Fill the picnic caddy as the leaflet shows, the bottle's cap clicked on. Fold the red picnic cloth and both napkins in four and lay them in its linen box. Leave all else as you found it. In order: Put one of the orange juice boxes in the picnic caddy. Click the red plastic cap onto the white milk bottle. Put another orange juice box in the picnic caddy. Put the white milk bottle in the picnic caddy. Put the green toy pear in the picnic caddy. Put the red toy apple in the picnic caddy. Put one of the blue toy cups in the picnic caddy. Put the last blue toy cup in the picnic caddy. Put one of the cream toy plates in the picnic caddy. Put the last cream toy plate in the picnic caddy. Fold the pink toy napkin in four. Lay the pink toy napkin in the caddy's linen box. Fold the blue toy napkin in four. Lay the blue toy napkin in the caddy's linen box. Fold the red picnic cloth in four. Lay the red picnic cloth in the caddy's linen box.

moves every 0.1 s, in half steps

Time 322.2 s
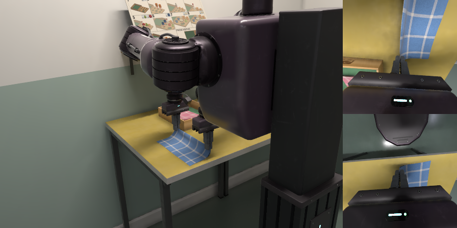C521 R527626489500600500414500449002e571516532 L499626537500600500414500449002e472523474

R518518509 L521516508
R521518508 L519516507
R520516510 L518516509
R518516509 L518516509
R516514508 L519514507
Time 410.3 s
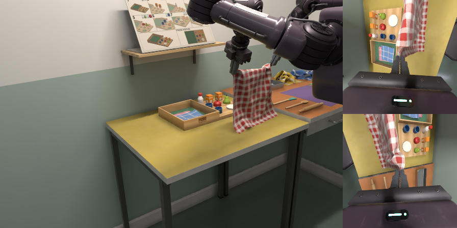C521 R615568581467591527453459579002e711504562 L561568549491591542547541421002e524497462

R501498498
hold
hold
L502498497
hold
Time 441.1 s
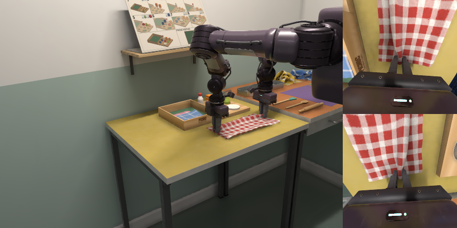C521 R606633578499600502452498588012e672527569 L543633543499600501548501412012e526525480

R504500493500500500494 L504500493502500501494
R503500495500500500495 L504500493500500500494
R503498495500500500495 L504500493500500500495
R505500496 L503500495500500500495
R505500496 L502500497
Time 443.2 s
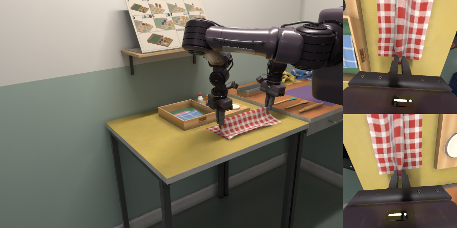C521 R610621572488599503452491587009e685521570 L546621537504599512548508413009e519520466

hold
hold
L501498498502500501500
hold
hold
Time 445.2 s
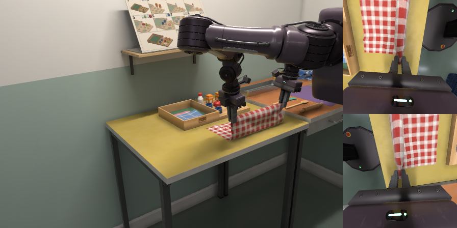C521 R619612554484599501453491588009e698518569 L556612519508599514547509412009e515517450

R517508473496500500500 L515508472497500498500
R517508473496500500500 L514508474
R515508472 L517508473496500500500
R515508472498498499500 L515508472
R513512475497498498500e494502501 L514512474497500498500e499500497
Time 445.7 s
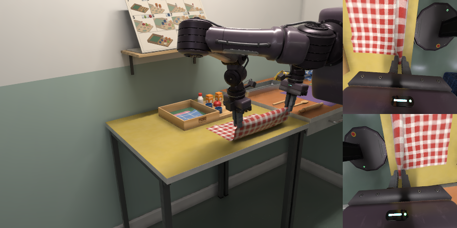C521 R624615546485599498452495587009e700520569 L560615511510599511548505412009e514519447

R512518477495500497500 L513518475497498498500
R511522479495500497500 L512520477497498498500
R513522480 L513522475497500498500
R514520478497498498500 L513522475497500498500
R512520477 L513520475497498498500
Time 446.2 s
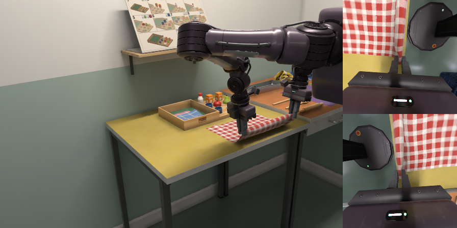C521 R627621540488599494451499587009e699523569 L564621505512599508549501413009e514521447

R509520482 L512520481
R509520486 L510520485
R507520488498498499500 L509518486
R507518488 L510518485500498500500
R506518490 L507518485
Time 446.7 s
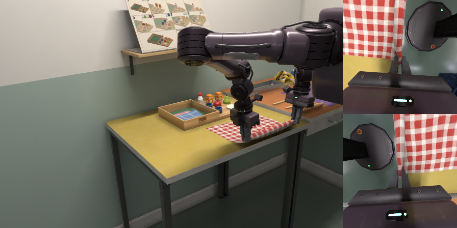C521 R629626537488599493450500587009e698526569 L566627501512599507550500413009e514524446

R507518488 L507518485
R507512488 L509512486
R506506490502498501500 L509506486
R506504490 L507504488500498500500
R506504490 L507504488
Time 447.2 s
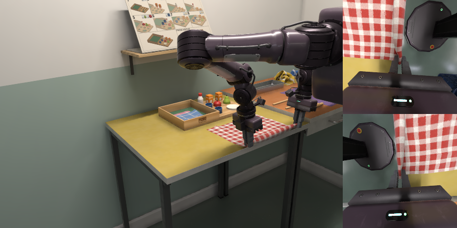C521 R630629534488599494449499586009e698528569 L568629498512599507551500414009e514526445

R507504488 L507504485
R506504490499498502500e499496502 L506504487
R504502493e499494502 L505502492e498496506
Re499498502
hold
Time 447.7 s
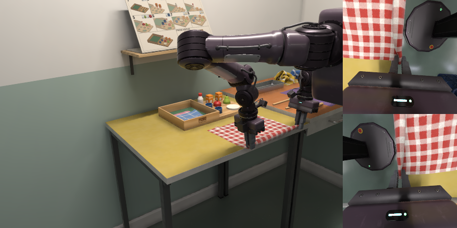C521 R631630533487599493449500586009e698528569 L569631495512599507551500414009e514526445

hold
hold
R501500498
R501500498500500500515 L501500498500498500515
R502502497 L502502497
R503504495500500500529 L503502495500500500529e498512496
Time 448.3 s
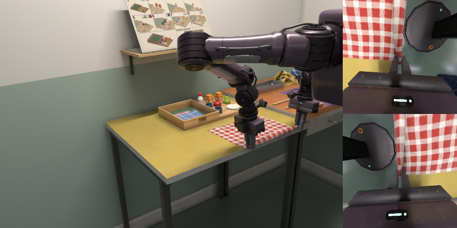C521 R631631532487599493449500586015e698528569 L569631495512599507551500414009e514527444

R506502490 L506502490
R507500488 L509502486
R509500486 L509500486
R510500485 L507498485
R509498486 L507496485
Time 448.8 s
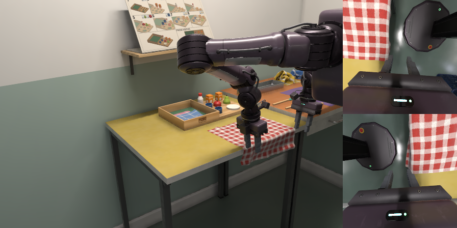C521 R633631529488599493449500586038e698529569 L570631492512599507551500414038e513529442

R506488490 L507490488
R502468497 L502470497
R497454505 L496454507
R493456515 L493456515
R489464521 L492464521
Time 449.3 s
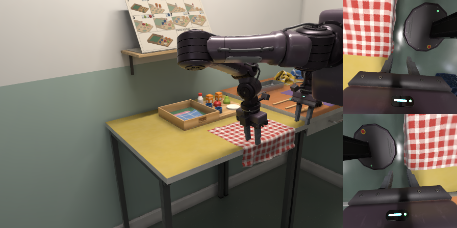C521 R632622531487599493449500586038e700525569 L570622493512599507551500414038e513526440

R488466523 L489466524
R490470520 L489470521
R495484511 L494482510
hold
hold
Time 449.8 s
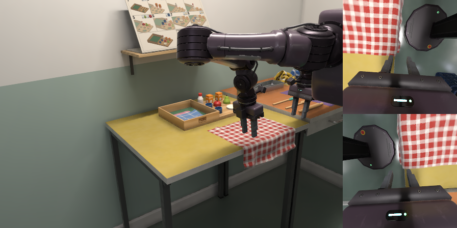C521 R630617534487599493449500586038e701522568 L568617497512599507551500414038e514523440

hold
R501498498
hold
hold
hold
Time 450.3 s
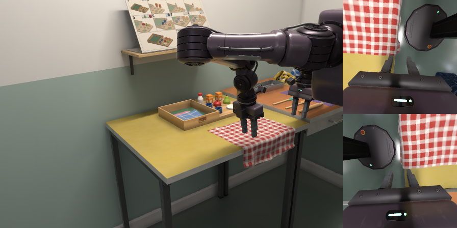C521 R630617534488599493449500586038e701522568 L568617497512599507551500414038e514523440

R501500498
hold
hold
hold
hold
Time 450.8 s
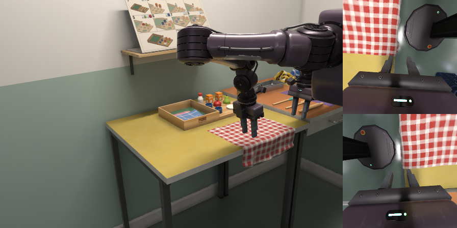C521 R630617534488599493449500586038e701522569 L568617497512599507551500414038e514523440

R487506520503500495500e471492505 L488506523498500506500e504490535
R473514542505502492500e448492507 L472514544496502510500e508490559
R465516551505502489500 L465518556494502510500e507490564
R467518548505502489500 L467518552494502510500
R475522536504500493500 L476520537495502508500
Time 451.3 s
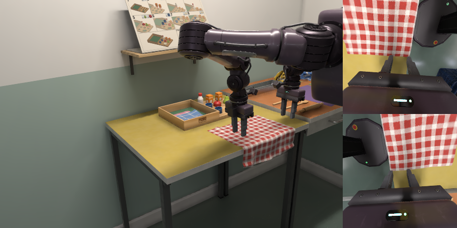C521 R623621545495600497450501587038e689520570 L561621508505600503550500413038e515521454

R485526524505500496500 L485526524498500506500
R490528520505500496500 L487528520498500506500
R488528519505500496500 L487528520498500506500
R491528514502500497500 L491528514498500503500
R498526503501500498500 L498526503
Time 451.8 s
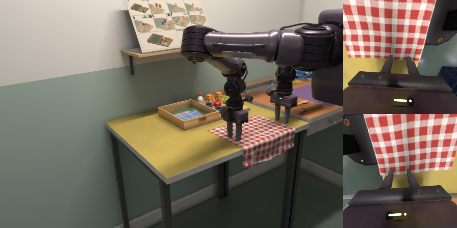C521 R619629551500600500450500586038e681524570 L557629514500600500550500413038e518524462

R501520498 L501520498
R501514498 L502512497502500501500
R501508498 L502508497
R503506499 L503506499
R503504499 L502504501
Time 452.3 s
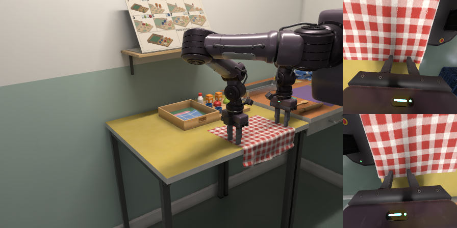C521 R619633551500600500450500586038e680527570 L557633514500600500550500413038e518526463

R501502498 L501502498
hold
hold
R501502498500500500494 L501504498500500500494
hold
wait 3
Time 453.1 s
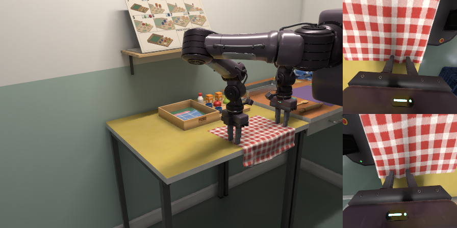C521 R619633551500600500450500586032e680527570 L557633514500600500550500413032e518527463

hold
R501502498500500500494 L501504498500498500494
hold
L501504498500500500497
hold
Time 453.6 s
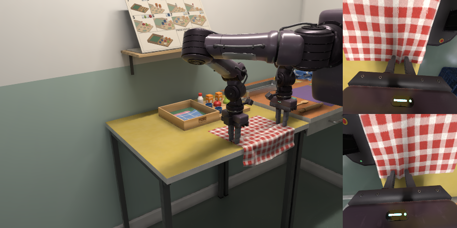C521 R619633551500600500450500586026e680527570 L557633514500600500550500413023e518527464

hold
hold
hold
hold
L501504498500500500503
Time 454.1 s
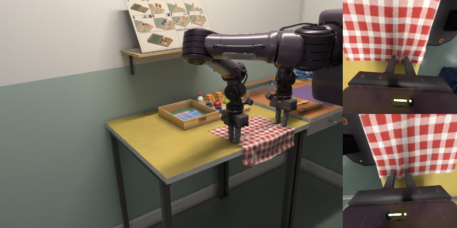C521 R619633551500600500450500586026e680527570 L557633514500600500550500413023e518527464

hold
hold
hold
hold
L499504497500500500497
